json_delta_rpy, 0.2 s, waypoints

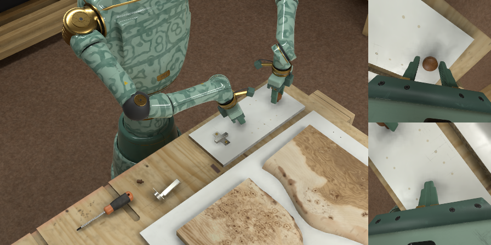R 434 124 930, 19 40 -90, 91 -41 1, 0. L 441 302 943, 1 1 -100, -30 96 0, 46. Base. Camera 1263 -820 2274, -52 43 -74, 64 76 -1

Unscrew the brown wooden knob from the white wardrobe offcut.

{"right": {"position": {"x": 0.3, "y": -0.1, "z": -7.4}}, "left": {"position": {"x": 0.2, "y": 0.1, "z": -0.7}, "rotation": {"roll": -0.1, "pitch": 0.3, "yaw": 0.7}, "grip": 0.00}, "base": {"forward": 0.1, "left": -0.6, "turn_left": 0.0}}
